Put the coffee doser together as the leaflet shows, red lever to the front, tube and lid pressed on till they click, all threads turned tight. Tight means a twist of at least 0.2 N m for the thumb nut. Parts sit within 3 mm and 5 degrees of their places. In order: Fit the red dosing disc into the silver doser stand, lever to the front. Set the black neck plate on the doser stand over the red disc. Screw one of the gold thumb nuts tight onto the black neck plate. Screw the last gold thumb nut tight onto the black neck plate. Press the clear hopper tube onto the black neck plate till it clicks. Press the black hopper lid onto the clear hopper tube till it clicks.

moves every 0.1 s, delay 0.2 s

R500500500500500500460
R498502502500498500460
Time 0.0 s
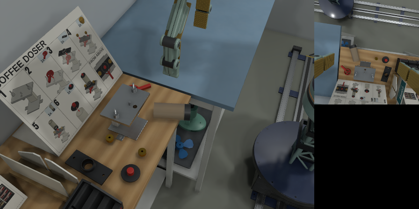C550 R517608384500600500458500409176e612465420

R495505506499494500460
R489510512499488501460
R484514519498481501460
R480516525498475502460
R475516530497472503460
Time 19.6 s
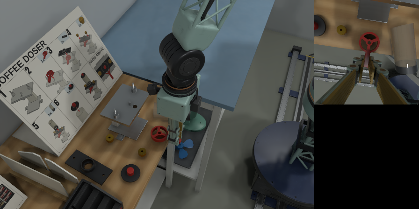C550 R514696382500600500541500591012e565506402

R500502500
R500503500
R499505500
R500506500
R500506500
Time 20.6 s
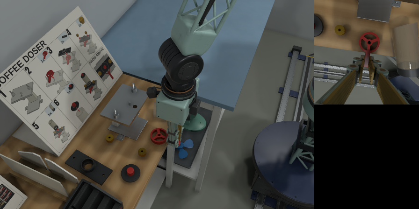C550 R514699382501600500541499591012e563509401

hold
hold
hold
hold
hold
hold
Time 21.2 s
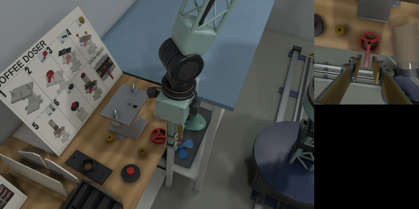C550 R514699382501600500541499591033e563509401

hold
R502496500
R503492499
R506487497501497500500
R508486496503492499500
R511488495507484497500
R512493495510477495500
R512499495513473494500
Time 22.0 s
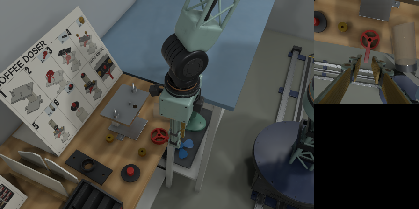C550 R517694381501600502536498593033e566505400

R512500495516471493500
R512501494518470494500
R511501495519470494500
R510502496520471494500
R508503496521472494500
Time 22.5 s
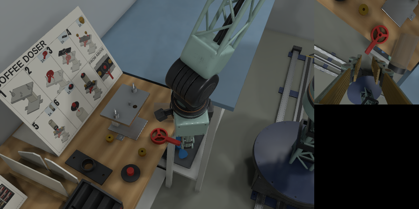C550 R523692379505597525488475596033e571508386

R508504497523472495500
R506505497523472496500
R506505497524472496500
R506504497524473496500
R506504497525473496500
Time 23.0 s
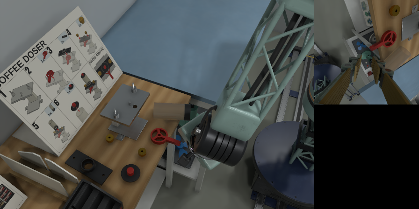C550 R527694377493582557440451563033e576520363

R506504497526474497500
R505505497526474497500
R504506497526474497500
R503506499527475497500
R502507498527475498500
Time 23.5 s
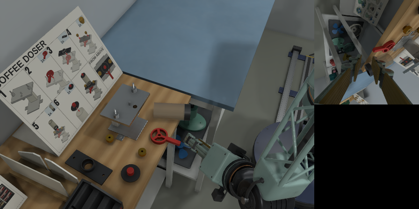C550 R530696376467554577418443505033e584538339

R501508499527475497500
R500509499527475497500
R499509500527475497500
R497509501526475498500
R494509502525476498500
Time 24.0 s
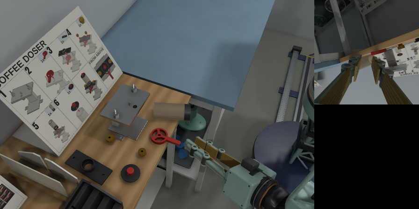C550 R531699375436523573425462446033e590562321

R491510503523477498500
R491508503518482498500
R493506502512488499500
R497503501506494500500
hold
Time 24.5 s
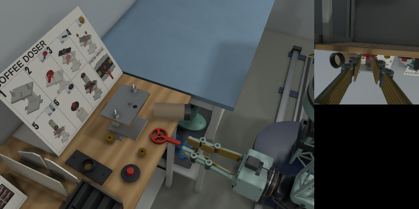C550 R527703376412503547453495412033e587586317

R500500501
hold
hold
hold
R496500502
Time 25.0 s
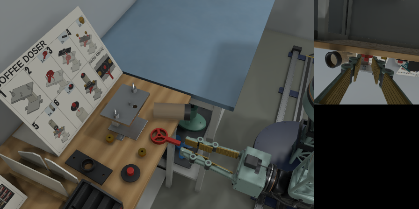C550 R526704377409500542458500409033e585589318

R492500504
R487500506
R485500506
R486500507
R488500506
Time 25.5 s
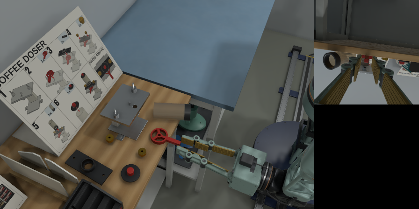C550 R522704378410500543457500410033e582589320

R492500504
R494500503
R497500501
hold
hold
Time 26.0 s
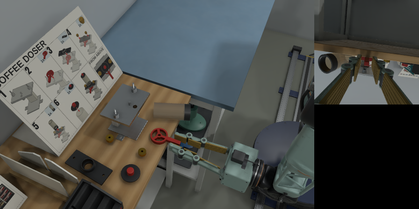C550 R517704381410500543457500410033e577589325

R500500500500500500467
hold
hold
hold
hold
hold
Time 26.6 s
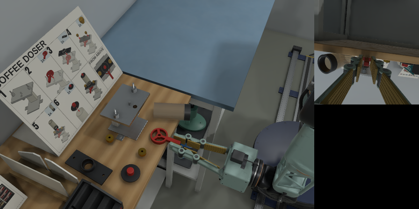C550 R517704381410500543457500410017e576589325

hold
hold
R501497500
R501493500499500501500
R501486499495500503500
R500482499489500505500
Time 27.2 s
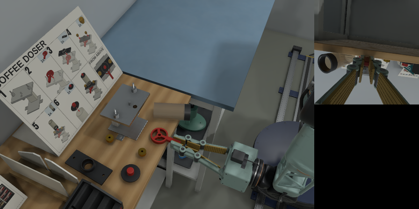C550 R517703381410500543457500410012e576588325

R500479500481500509500
R499478501474501512500
R499477501470501514500
R499477501469501515500
R499478501469500515500
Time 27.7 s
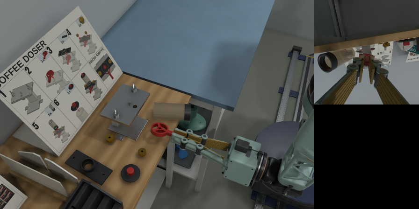C550 R517693381409501542460464415012e577578326

R498478500469501515500
R498478501469501515500
R497477501469501515500
R495477502469500515500
R494477503469500515500
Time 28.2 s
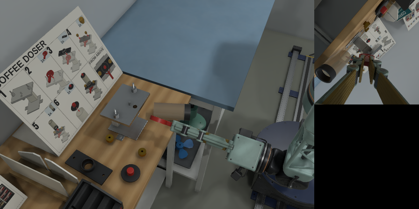C550 R517682381409501542476415452012e579565329

R494478504469500515500
R493477503469500515500
R492478503469501515500
R491480504469501515500
R489484505469500516500
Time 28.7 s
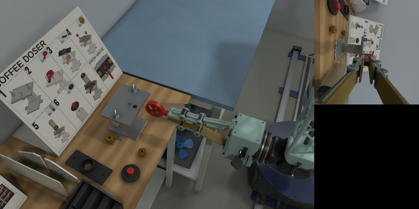C550 R513669383409501542503400508012e579553335

R487488506469500515500
R484492507469499515500
R482494508469499515500
R481496509469499515500
R482498508469499515500
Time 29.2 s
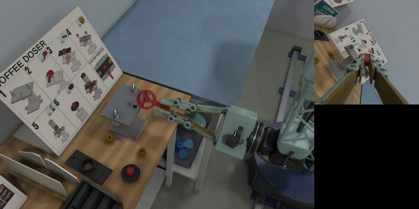C550 R506662386409500542528426561012e576545342

R483501507468499515500
R483505508469499514500
R486509507473499512500
R488512506479499509500
R492513503487500506500
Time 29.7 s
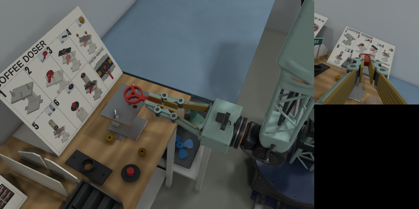C550 R497663390409499542542481589012e569545350

R496513502493500503500
R499509501
R500505501
R500502500
hold
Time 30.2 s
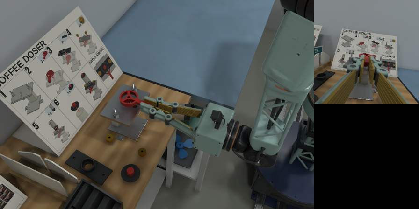C550 R494669392409499542542500591012e564552351

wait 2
R500501500
R500502499
R500504499
R501506499
R500509500
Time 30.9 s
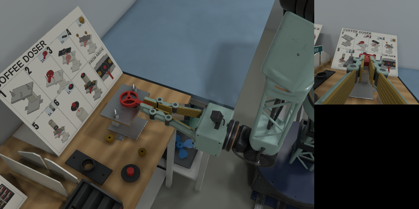C550 R494669392409499542542500591012e564552351

R500509500
R500507500
R500505500
hold
hold
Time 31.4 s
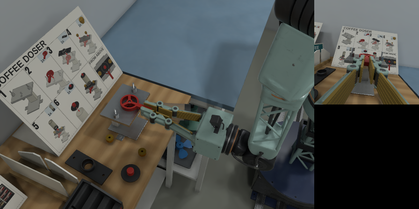C550 R494673391409499542542500591012e563556350

R500501500500500499519
hold
hold
hold
hold
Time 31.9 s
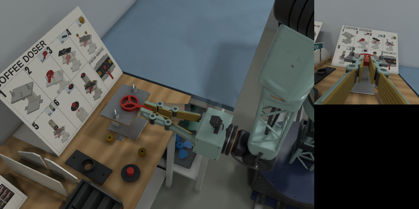C550 R494674391409500542542500591022e563557350

hold
R504499498
R508498496499500499500
R512491495495500497500
R511483495491500495530
R508476497488501493500
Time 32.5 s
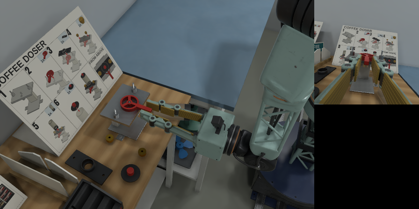C550 R496674391409500542542500591032e564556349

R503474499487502491500
R500473500486503490500
R499473500485503489500
R498475499485503489500
R498475499485503489500
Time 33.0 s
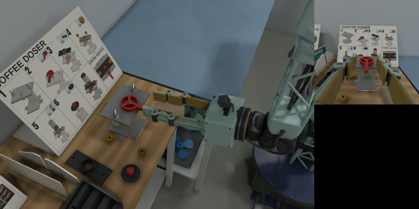C550 R499662389411519541544513589062e575528355

R494478496484504488500
R483485492480506485500
R472494486476508482500
R466504481476509481500
R465510479478508482500
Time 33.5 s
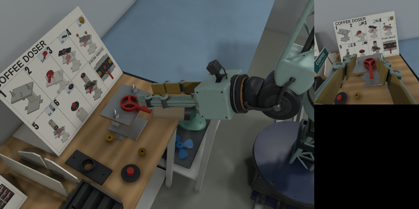C550 R496651387420547538555529579062e588498375

R467512481482507485500
R471510485485506488500
R476508487487505489500
R477509489488505490500
R479508490489505491500
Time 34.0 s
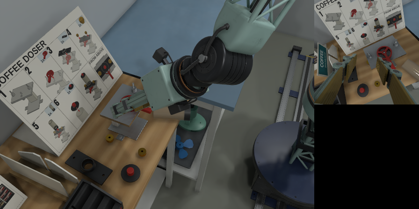C550 R479655378444577529575534556062e585493388

R480508491490505492500
R480509491491506491500
R480510490491507491500
R478511488490508490500
R476511488490508488500
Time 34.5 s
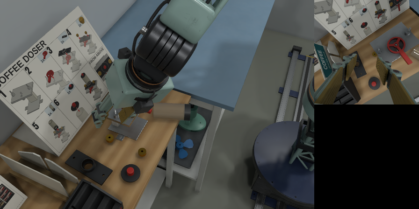C550 R468659373461590520587529541062e575499393

R473513487490509487500
R472516485489511485500
R472518484489511485500
R475528486491509487500
R482538489493507490500
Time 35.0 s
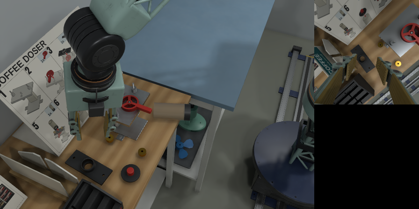C550 R455664365485598509597513521062e559516396

R490548495
R497553499497501499500
R502546500
R502535501
R502520501
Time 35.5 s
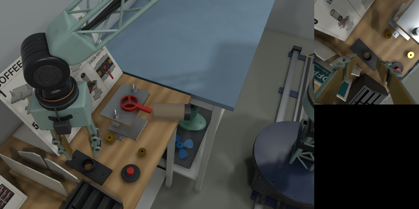C550 R446683361501600501600499509062e543543396

R501509500
hold
R501501500
hold
hold
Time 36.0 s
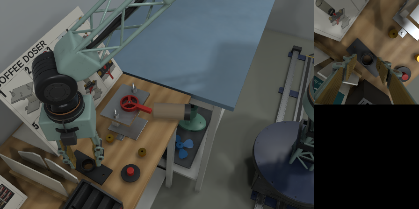C550 R446693361500600500600500509062e541548396

R500505500
R499509500
R499511501
R500508501
R500504500
